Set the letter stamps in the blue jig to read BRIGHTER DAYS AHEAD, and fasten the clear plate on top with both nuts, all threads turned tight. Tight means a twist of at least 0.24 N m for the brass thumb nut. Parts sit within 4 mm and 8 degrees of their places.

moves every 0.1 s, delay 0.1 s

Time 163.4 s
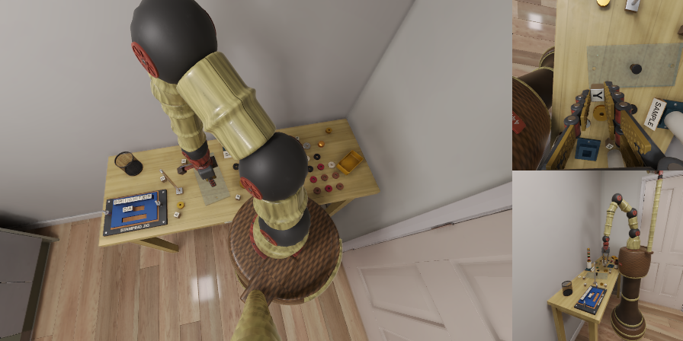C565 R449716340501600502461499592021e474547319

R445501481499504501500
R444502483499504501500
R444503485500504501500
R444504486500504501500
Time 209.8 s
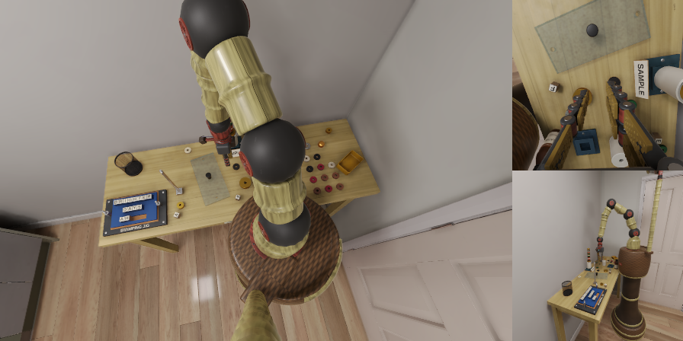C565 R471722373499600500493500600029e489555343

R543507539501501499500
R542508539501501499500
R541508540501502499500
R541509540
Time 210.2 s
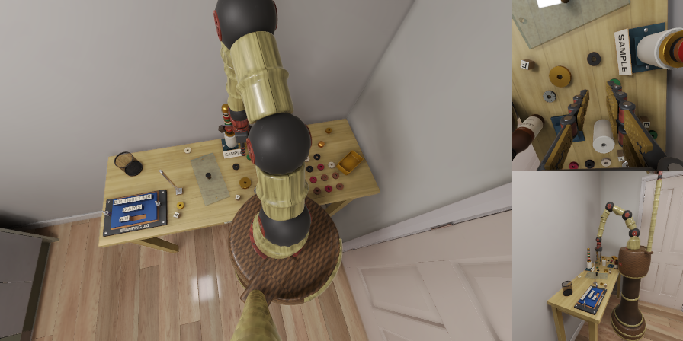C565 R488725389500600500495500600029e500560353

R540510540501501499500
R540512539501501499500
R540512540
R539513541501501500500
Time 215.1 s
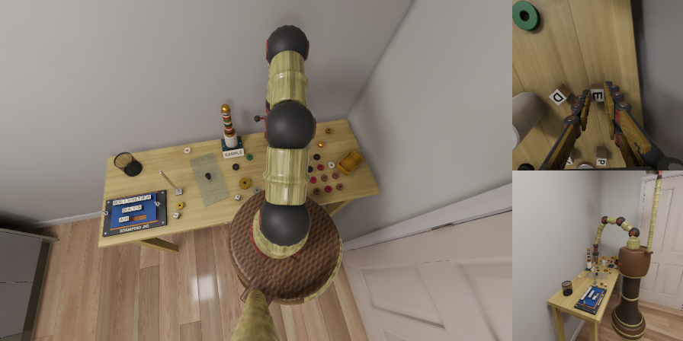C565 R521754422501600500498500600021e520589375

R486460484500499500500
R476460473
R468467465500498500500
R464473461
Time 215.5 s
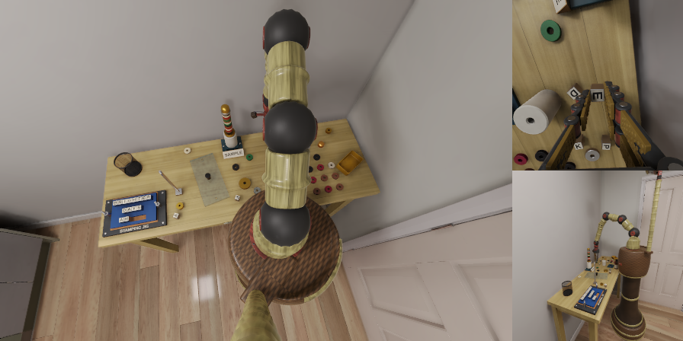C565 R514740415501600501497499600021e513574367

R462476461499499501500
R462478461499499501500
R461481461499498501500
R460483460
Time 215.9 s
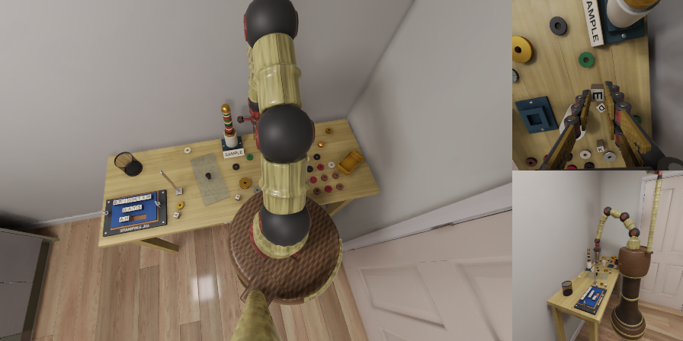C565 R500731402500600502495498600021e506566360

R459485460499499500500
R458487459499499500500
R457489459499498500500
R457491460
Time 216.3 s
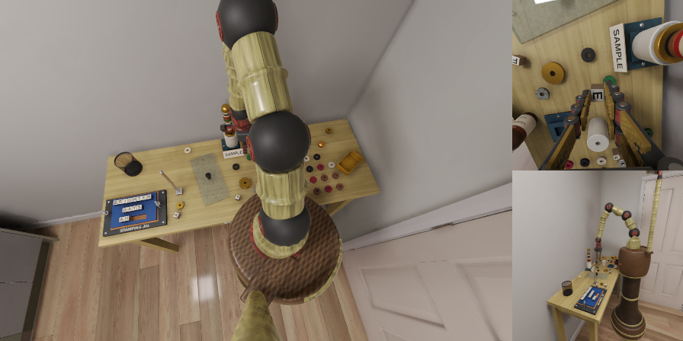C565 R481725384501600501493499600021e492557347

R457493460500499501500
R457494461500499501500
R457494460499498501500
R456494460499498501500e468496479
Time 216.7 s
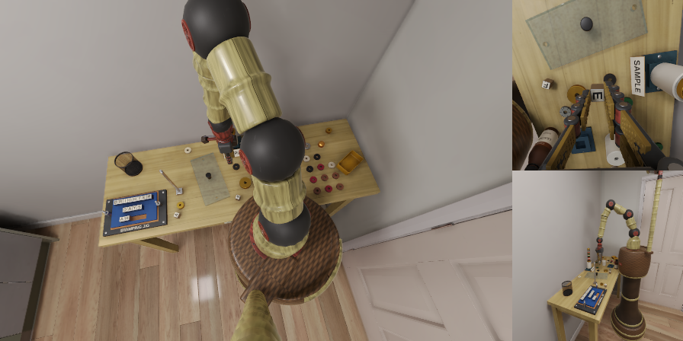C565 R464723369501600502491499600021e480554337

R456494460
R456494461500499501500
R456495461499498501500
R456496462
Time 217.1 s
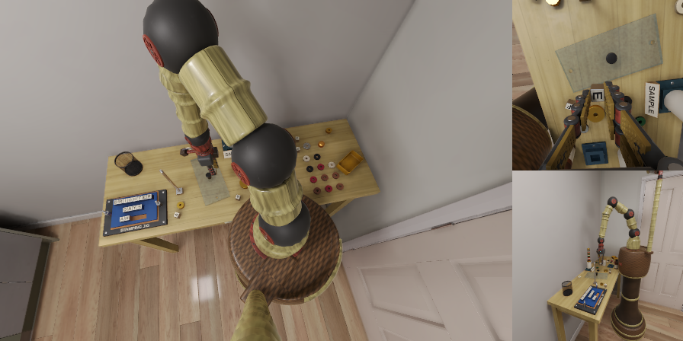C565 R448721355501600502489498599021e471553329

R454496464499499501500
R453497465500499501500
R452499466499498501500
R451500468
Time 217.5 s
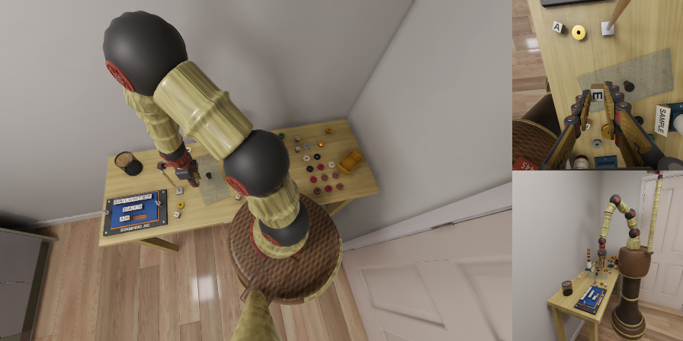C565 R427719338501600502486498599021e458553315

R450501471499499501500
R449502472500499501500
R449503473500498501500
R448505475
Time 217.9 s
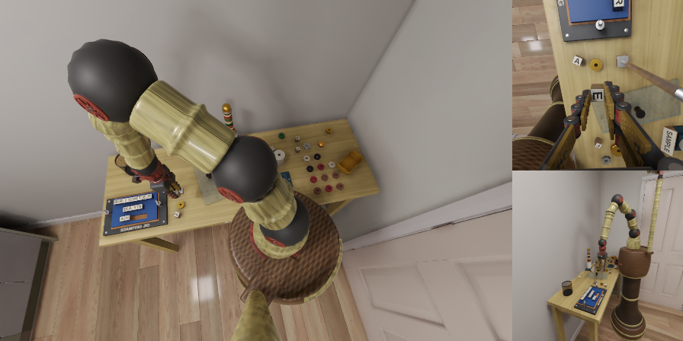C565 R407720326501600502484499599021e448558307

R447506478499499501500
R447507480499499501500
R446508482499498501500
R446510484
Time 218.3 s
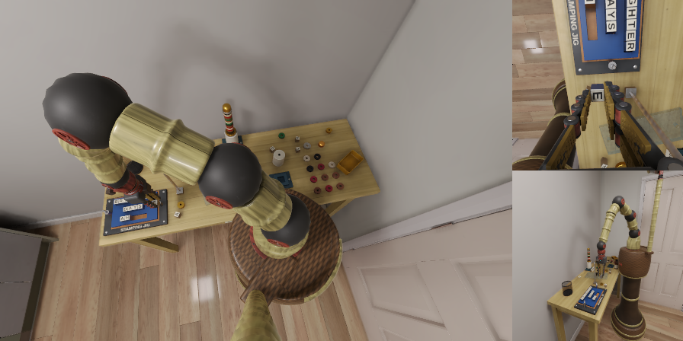C565 R385724317501600501482499598021e437567301

R446511486500499501500
R448515489
R451519491
R465525494
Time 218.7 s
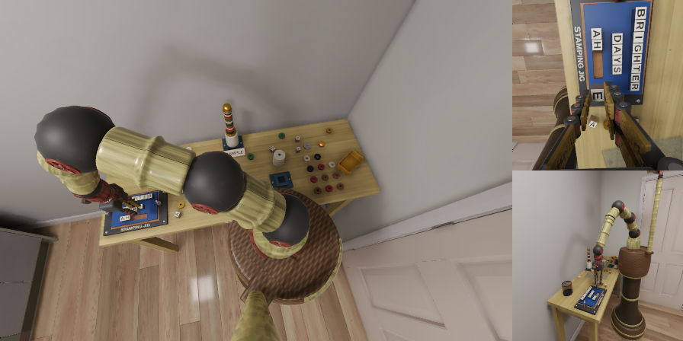C565 R365728312501600501481499598021e429577298

R480529497
R494524500
R500515501
R502505501
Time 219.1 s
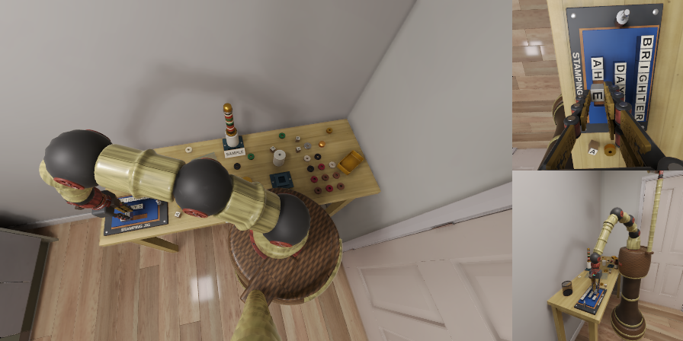C565 R355740310501600501481500598021e422590297

hold
hold
hold
hold
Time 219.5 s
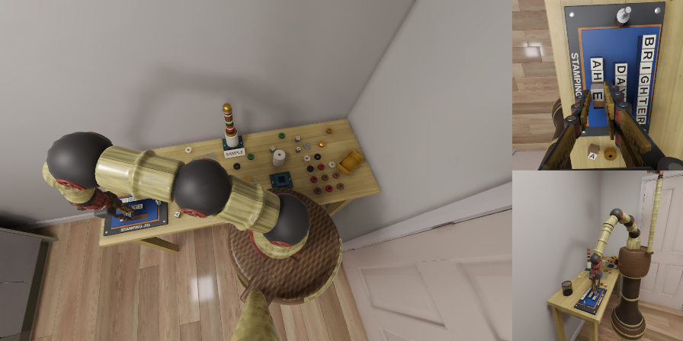C565 R354742310500600501481499598021e421591298

R502498501
R503498502
hold
hold
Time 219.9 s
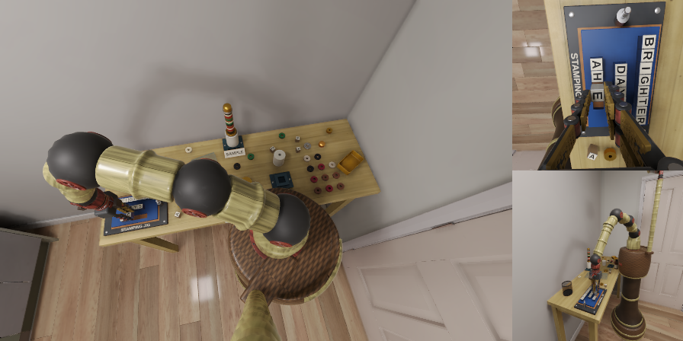C565 R355742311500600501481499598021e421591298

hold
R501505499
R501511499
R502514500
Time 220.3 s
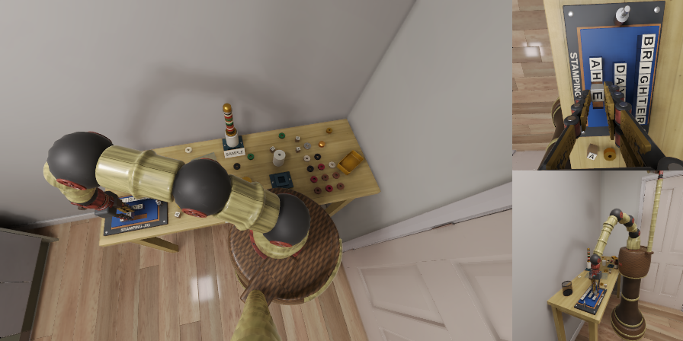C565 R354743310501600501481499598021e420593298

R501510501
R502508500
R501505500
R501505500
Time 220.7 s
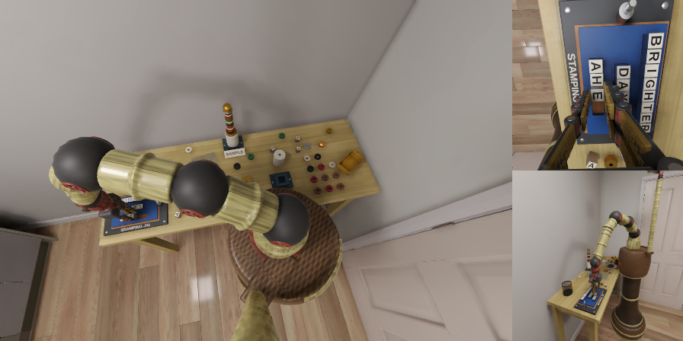C565 R355748311501600501481499598021e419596298

R501505500
hold
R501500500
hold
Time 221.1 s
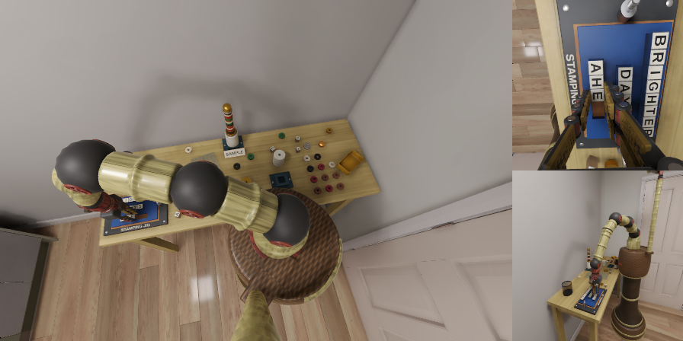C565 R354751310500600501481499598021e418598298

hold
R501498500500500500510
R501498500500500500507
hold
hold
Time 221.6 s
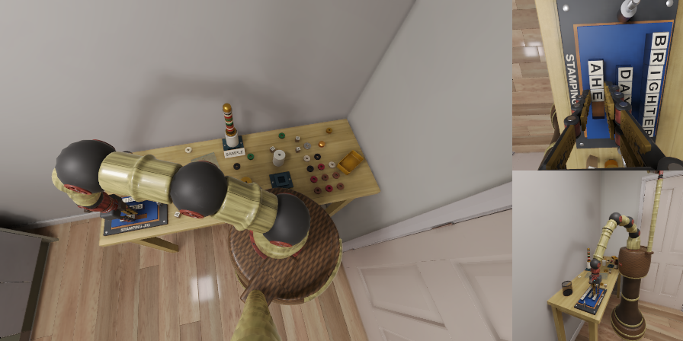C565 R354751310501600501481499598024e418599298

hold
R503498500
R503495500
R502489500
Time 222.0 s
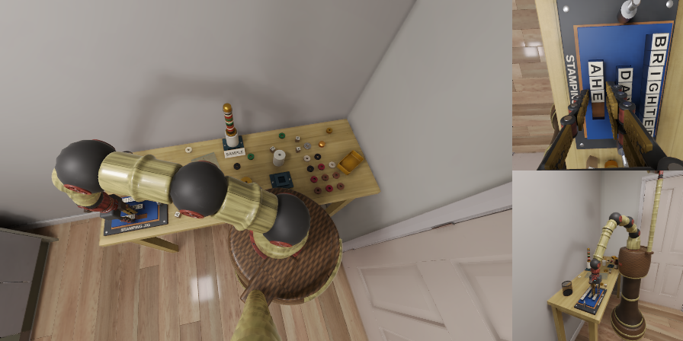C565 R354751310501600501481499598029e418598298

R502478500500498501500
R504467500500495501500
R509458501500490500500
R516455501500485499500
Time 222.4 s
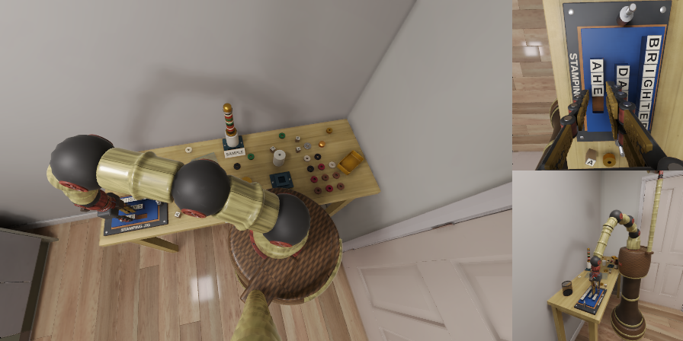C565 R355743310500600501478499598029e421592298

R523457501500482499500
R529462502500481500500
R535469503499480500500
R541477503499480499500
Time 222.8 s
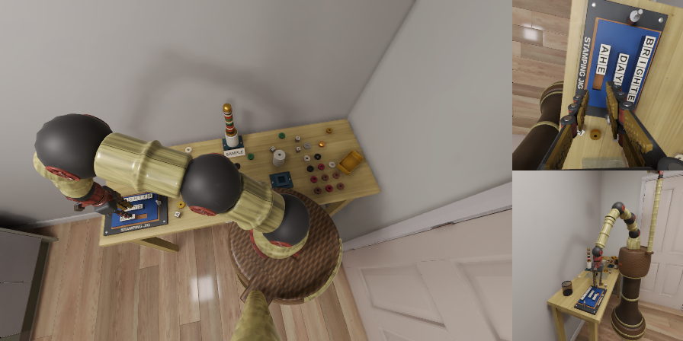C565 R364725311499600501453498588029e432572297

R545485504500481499500
R547491504500481499500
R547499504500481499500
R546507504500481499500e506493508
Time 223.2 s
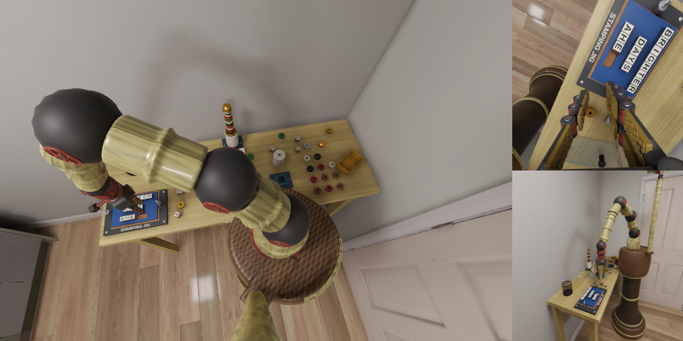C565 R380720312499600501433499574029e439564298

R544516504500481499500
R539524504499481499500
R532531504499481500500
R526536503500481500500
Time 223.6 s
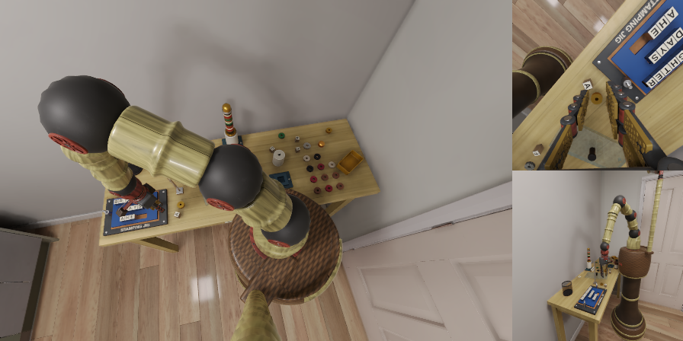C565 R398728314500600500413499550029e440565303

R518537502500483500500
R511535501500487500500
R505527500500492500500
R503518500
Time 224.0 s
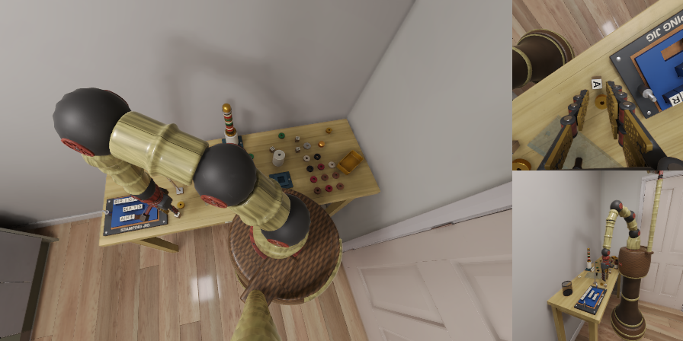C565 R404744315500600500405500530029e434576306

R502508500
R503503500
hold
hold
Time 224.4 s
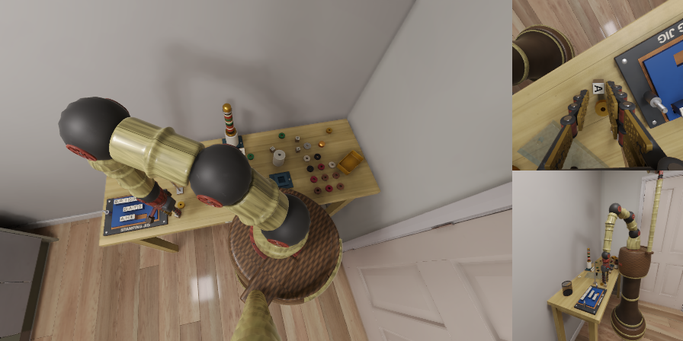C565 R405748315500600500404500528029e433578306

hold
R500504500
R499510500
R500513500
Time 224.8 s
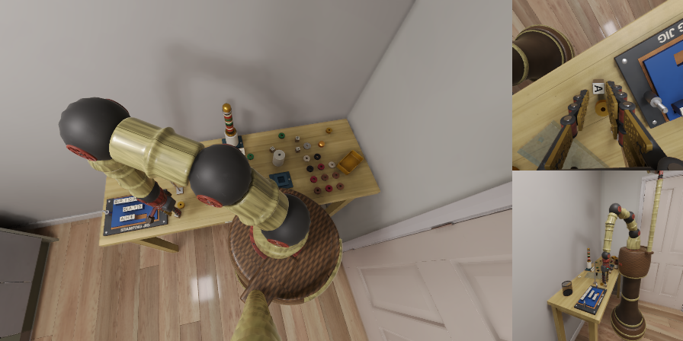C565 R404749315500600500404500528029e431580306

R501513500
R502511500
R502508500
hold
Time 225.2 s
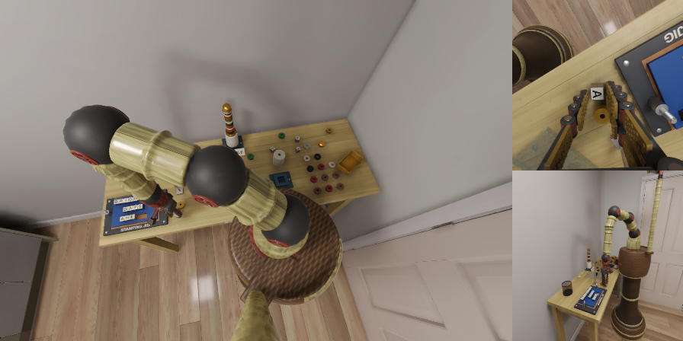C565 R404755315500600500404500528029e430585307

hold
hold
R501498500500500500485
hold
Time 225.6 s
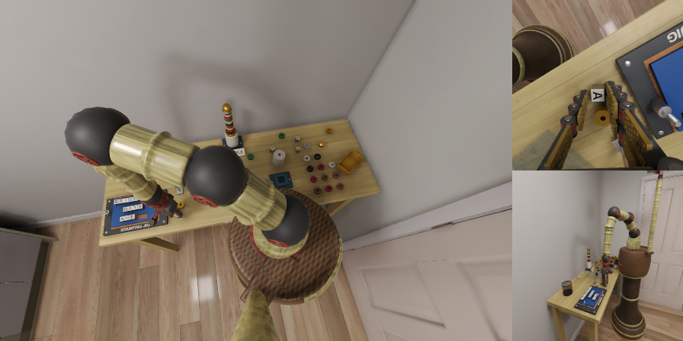C565 R404755315500600500404500528029e429585307

hold
hold
hold
hold
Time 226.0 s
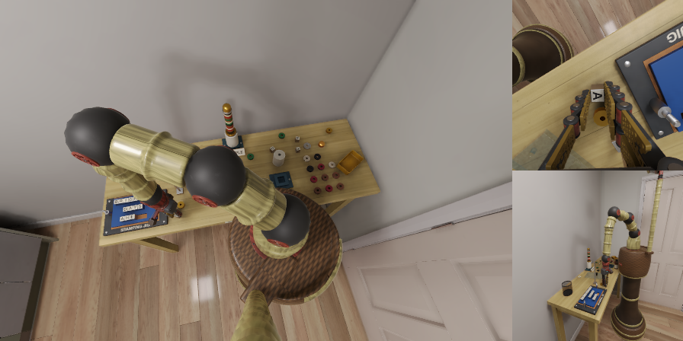C565 R404755315500600500404500528022e429585307

hold
hold
hold
hold
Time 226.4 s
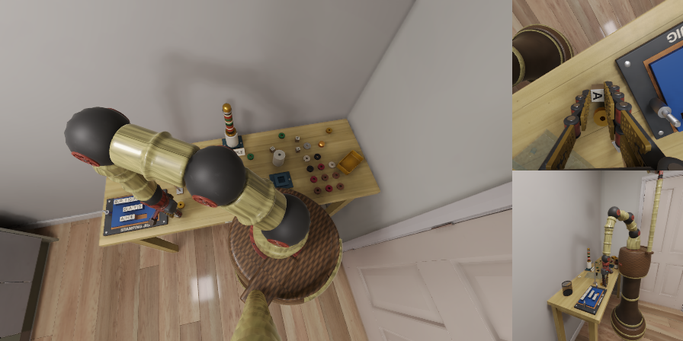C565 R404756315500600500404500528022e429585307

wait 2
R502491500
R501481500500501501500
R499467501500506501500
R497458501500512500500
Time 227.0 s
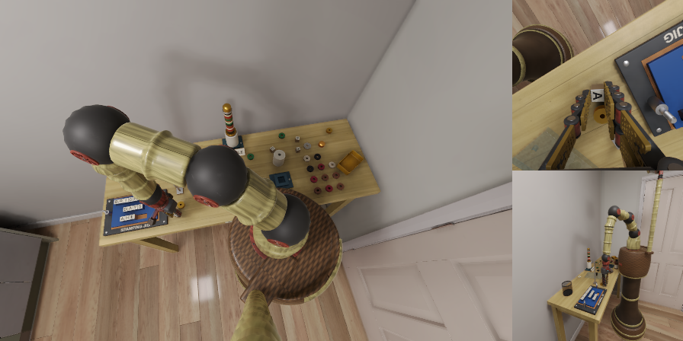C565 R404751315499600500404499530021e433579306

R493453500500517499500
R487454499500520499500
R480457499500521499500
R473461499500520500500
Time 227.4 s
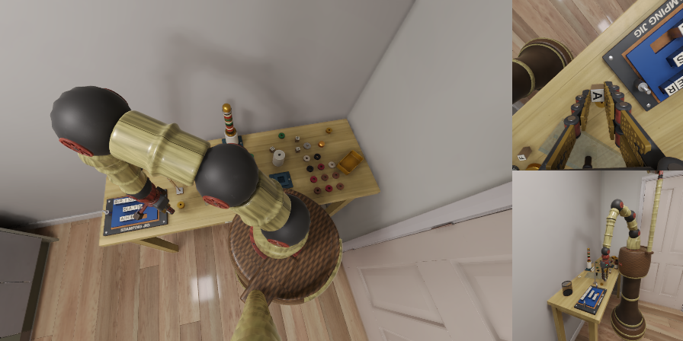C565 R399733315499600501415499552021e439566302

R466468498500520500500
R462475497500520500500
R458484497500520500500
R456493496500520500500
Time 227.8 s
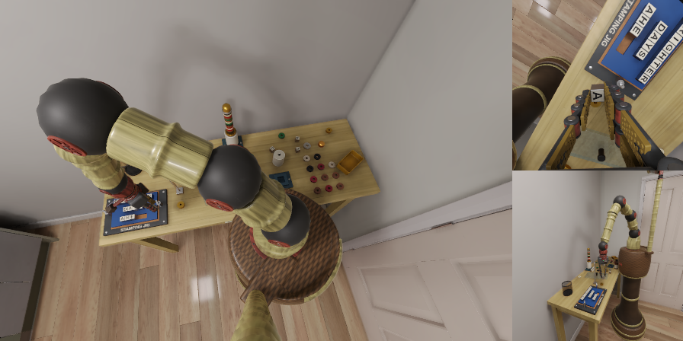C565 R387722314500600501431500572021e440563300

R457505496500521500500
R459515497501520501500
R466525498501520501500
R472531499500520502500
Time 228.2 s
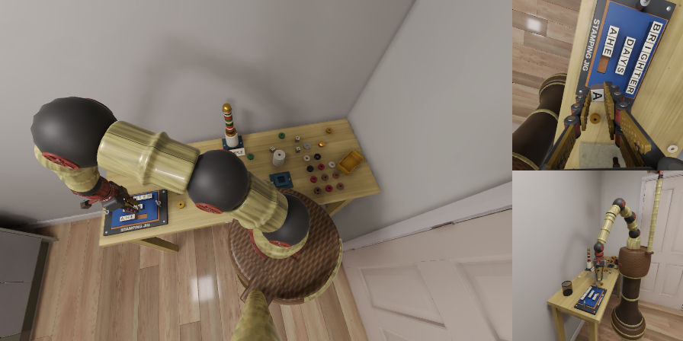C565 R367725312501600501457500590021e430575298

R483534499500517502500
R492532500500513502500
R499524500501508501500
R501515500
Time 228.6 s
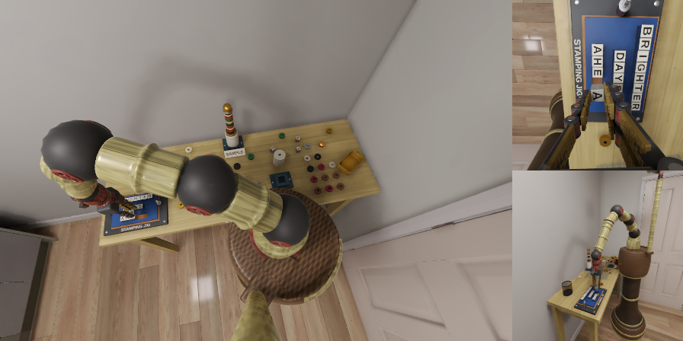C565 R360737312501600500477500597021e425585299

R502506500500501501500
hold
hold
hold
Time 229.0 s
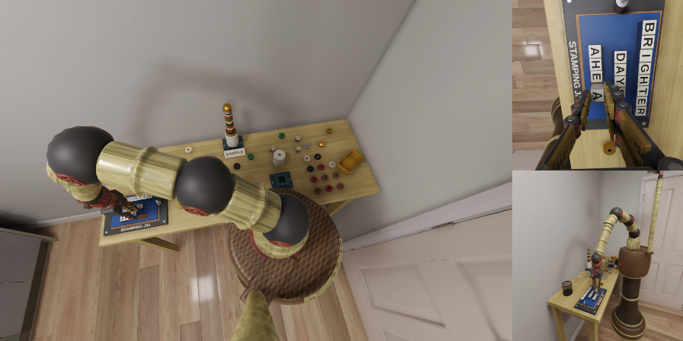C565 R360741312500600501481499598021e423588299

R502505500
R502512499
R503515499
R501511500
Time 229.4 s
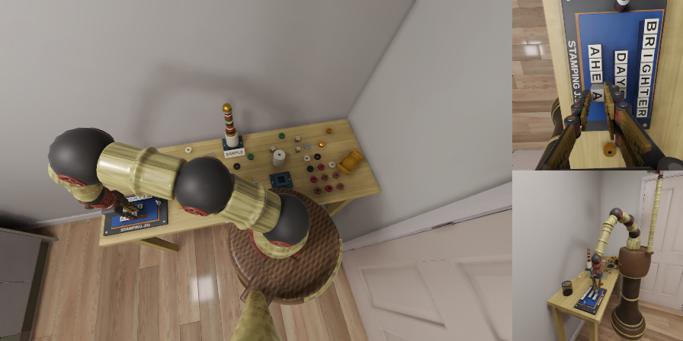C565 R360745312500600501481500598021e421592299

R501508500
R502506500
R501505500
R501505500
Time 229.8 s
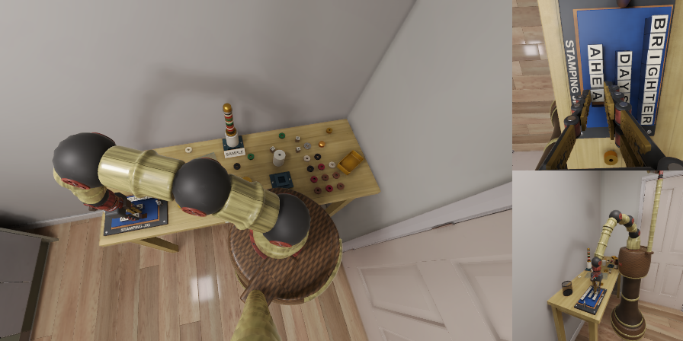C565 R360749312500600501481499598021e420594299

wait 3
R502499500500500500510
R502499500500500500507
hold
hold
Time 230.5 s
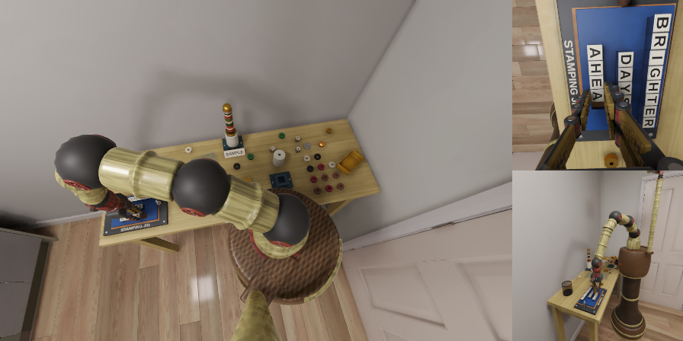C565 R360751312500600501481499598021e420596299

hold
hold
R502494500
R502488500
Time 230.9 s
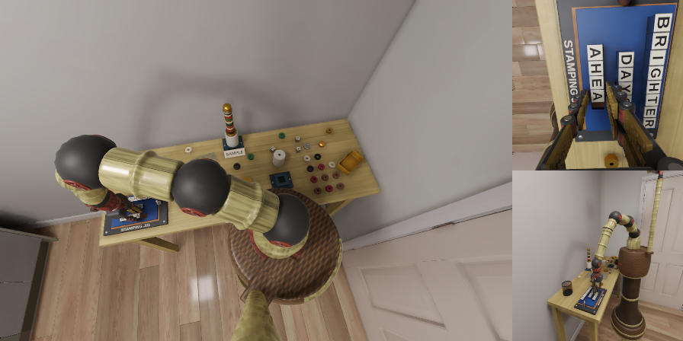C565 R360751312500600501481499598029e420595299

R504476501
R509463502
R520458504
R538463507
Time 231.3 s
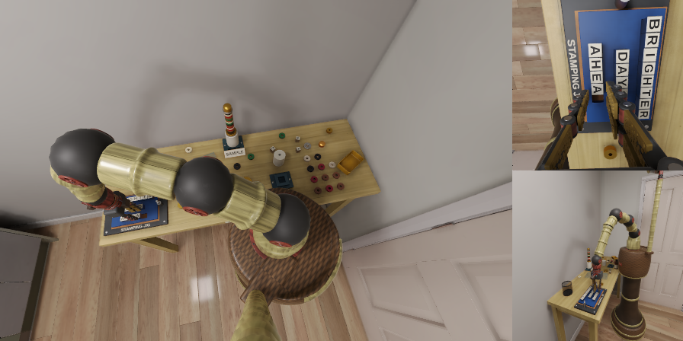C565 R362740312500600501481499598029e426584299

R551471510500498500500
R555476513500494500500
R555480515500490499500
R554482517500485499500
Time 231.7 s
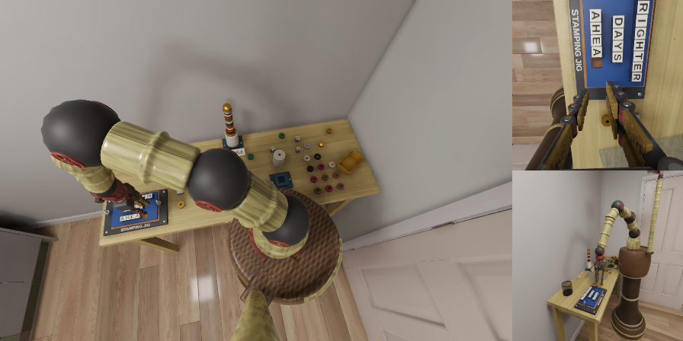C565 R379730316499600501477499597029e434572301

R553484519500481499500
R554485520500480499500e521479517
R554486522500480499500e523482518
R554488524500480499500e525485519
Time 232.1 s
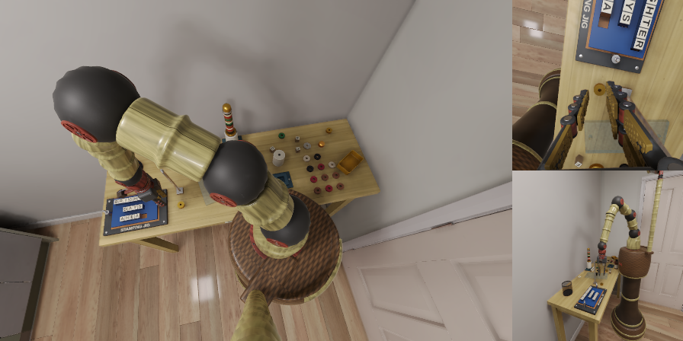C565 R403723324499600501452499587029e448559308

R554490526500480499500e525489521
R553491528500480499500
R552494529500481499500
R551496531500481499500
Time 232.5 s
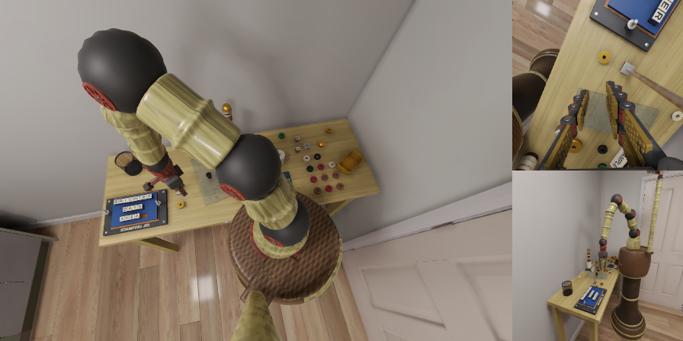C565 R424720335499600501429499570029e459553316

R550496532500480499500
R549498534500480499500
R549499534500480499500
R548501535500480500500
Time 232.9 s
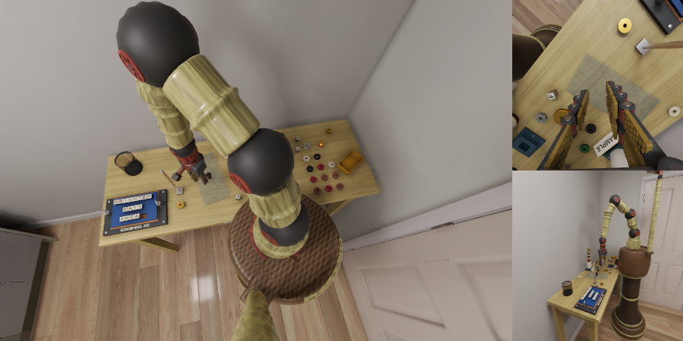C565 R444719348499600500412499548029e471551326

R548501536501480500500
R548502537501481499500
R547502537501481499500
R547502536500480499500
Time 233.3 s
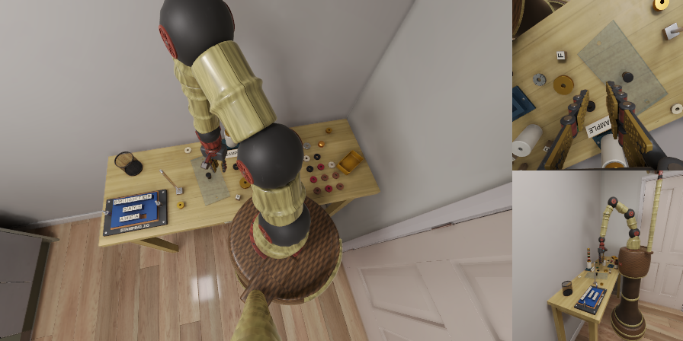C565 R463720362499600500402499521029e483552337

R547503536501480500500
R547505536501480500500
R547507535501480499500
R546508536501480499500
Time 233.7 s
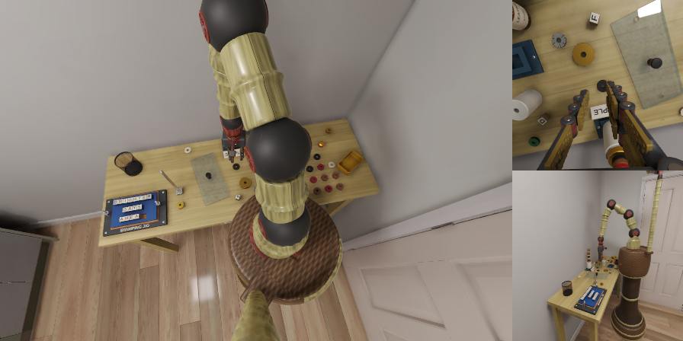C565 R482722377498600500400498493029e496555346

R546510535501480499500
R546512535501481499500
R545515533500481499500
R545517533501480499500
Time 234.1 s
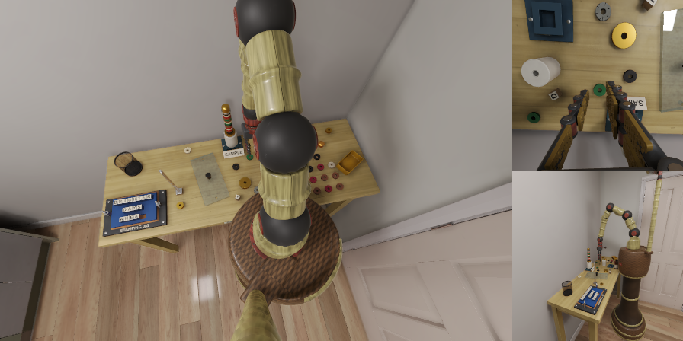C565 R498726389498600499405498469029e506559353

R544520533501480499500
R542524531501481500500
R534528526501485500500
R522533516501491499500
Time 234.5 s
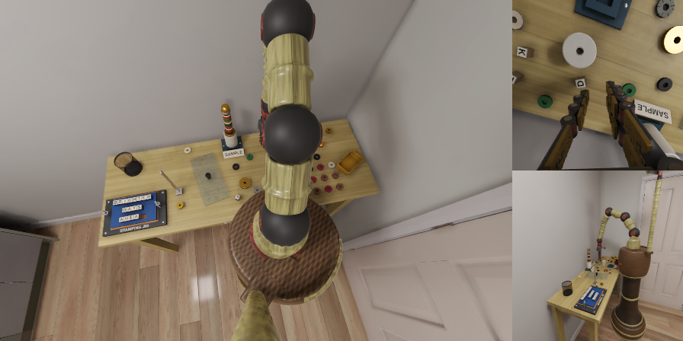C565 R518736404498600499419498441029e520572365

R510530507
R503522502
R500511501
R500504498
